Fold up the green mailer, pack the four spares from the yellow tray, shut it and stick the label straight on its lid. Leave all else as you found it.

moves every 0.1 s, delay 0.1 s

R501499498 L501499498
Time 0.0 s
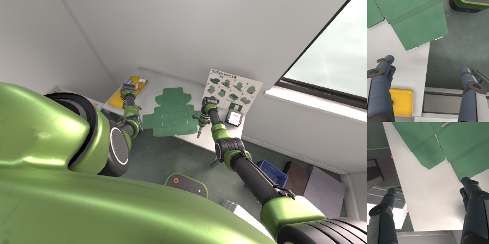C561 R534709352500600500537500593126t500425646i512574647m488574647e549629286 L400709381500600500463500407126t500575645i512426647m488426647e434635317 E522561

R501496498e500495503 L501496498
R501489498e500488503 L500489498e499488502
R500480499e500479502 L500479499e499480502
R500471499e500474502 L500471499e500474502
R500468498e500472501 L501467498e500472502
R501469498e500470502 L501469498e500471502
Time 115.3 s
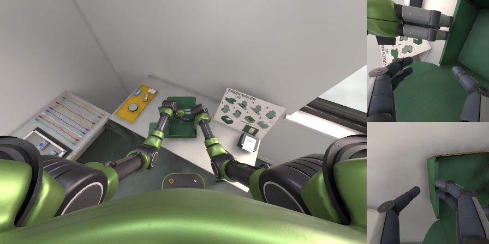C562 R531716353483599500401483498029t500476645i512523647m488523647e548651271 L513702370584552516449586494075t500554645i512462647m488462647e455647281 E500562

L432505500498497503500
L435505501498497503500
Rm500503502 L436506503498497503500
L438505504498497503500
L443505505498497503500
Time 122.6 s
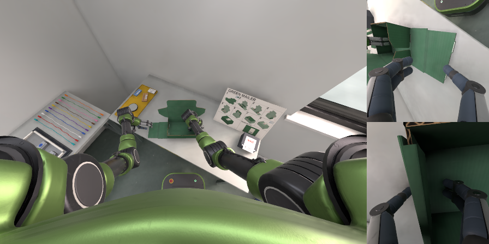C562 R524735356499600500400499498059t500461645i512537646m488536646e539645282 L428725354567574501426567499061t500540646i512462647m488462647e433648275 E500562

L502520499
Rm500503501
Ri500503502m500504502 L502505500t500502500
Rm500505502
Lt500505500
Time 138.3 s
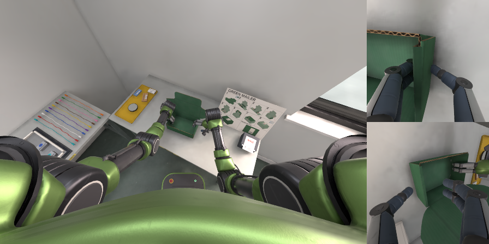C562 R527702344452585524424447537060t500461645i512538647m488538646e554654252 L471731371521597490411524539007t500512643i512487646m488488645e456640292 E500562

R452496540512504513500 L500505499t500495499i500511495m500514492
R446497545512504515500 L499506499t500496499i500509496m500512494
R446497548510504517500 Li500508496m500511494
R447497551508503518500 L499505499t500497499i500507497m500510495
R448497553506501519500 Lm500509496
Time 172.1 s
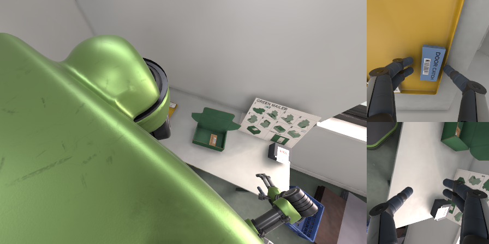C562 R609693254496582558496442582060t500461645i512538647m488538646e538654192 L437733414506599515412498548060t500540646i512463647m488463647e467647319 E552562

L498501499499501499500t500494500
L495500501499503499500
L493499503
L495501501t500500499
Lt500503500
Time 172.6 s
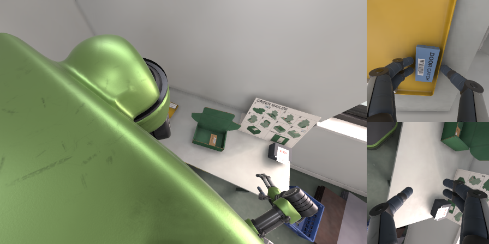C562 R609693254496582557496442582060t500461645i512538647m488538646e537654192 L436734414507599514413500550054t500534646i512463646m488463647e466646320 E552562

L499501498
hold
hold
L500501499t500496500i500504501m500504500
L500501500t500495500i500505501m500505500
Lt500495500m500505500
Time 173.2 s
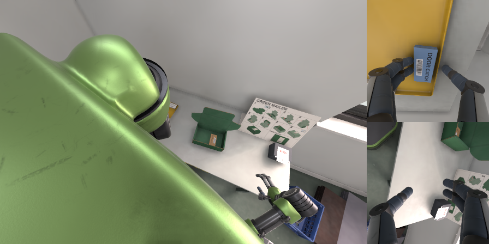C562 R609693254496582558496442582060t500461645i512538647m488538646e537654192 L435734414508599513413500550056t500537646i512463646m488464647e466646321 E552562

Lt500495500i500505500m500505500
Lt500495500i500505500m500505500
L499501499t500495500i500505500m500506500
Lt500500499i500505500m500506500
Lt500501500m500506500
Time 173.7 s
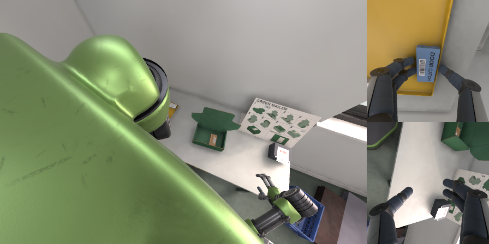C562 R609693254496582558496442582060t500461645i512538647m488538646e537654192 L435734415508599513413501550045t500530646i512465647m488471647e466646322 E552562

Li500505500m500501500
L499498498
L501483496i500505500
L506468491502499501500i500505500
L519464477503497501500i500505500m500500499
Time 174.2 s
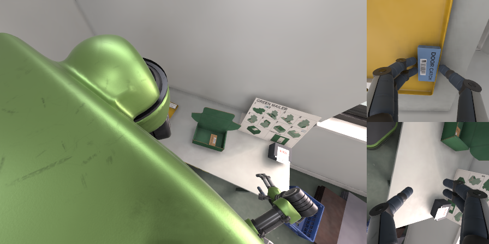C562 R609693254496582557496442582060t500461645i512538647m488538646e537654192 L435732414508599513413500550043t500531646i512470647m488473647e466646320 E552562

L533470460505495502500i500505500
L544479447506493502500i500505500
L549484441507493502500i500505500
L550487439507492502500i500505500
L550489439507492502500i500505500
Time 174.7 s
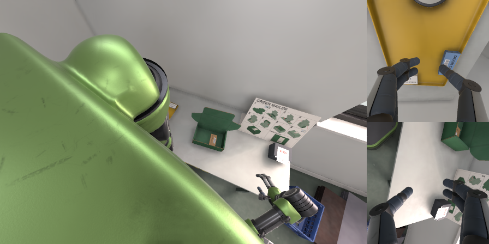C562 R609693254496582558496442582060t500461645i512538647m488538646e537654192 L449722399504598521410494543039t500531646i512477647m488473646e473653298 E552562

L550489439507492502500i500505500
L551489440507492501500i500505500
L552489443505493501500i500505500
L554489446504494500500i500505500
L557489449502496499500i500505500
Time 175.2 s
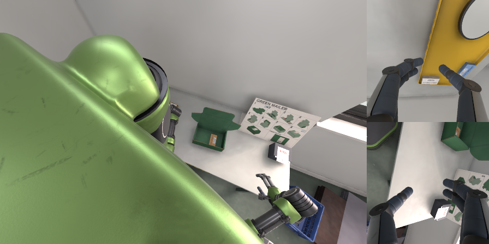C562 R609693254496582558496442582060t500461645i512538647m488538646e537654192 L469718377499596529406489533036t500531646i512484647m488473646e474654272 E552562

L559489452500497498500i500505500
L562488456498498497500i500505500
L564488460495499496500i500505500
L567488464494500495500i500505500
L568489466492501494500i500505500
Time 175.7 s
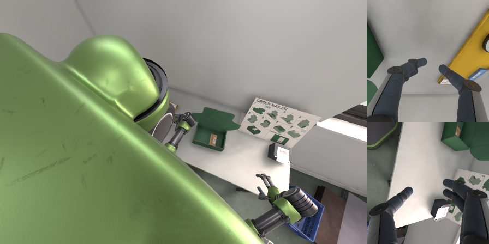C562 R609693254496582558496442582060t500461645i512538647m488538646e537654193 L493714359500596529405491529032t500531646i512490647m488473646e465652265 E552562

L569488467492502494500t500499500i500501500
L570488467491502494500t500495499i500502499m500503500
L570488467492502494500t500496500i500503500
L570490468492503493500t500495500m500504500
L571494469495505493500t500495500m500504500
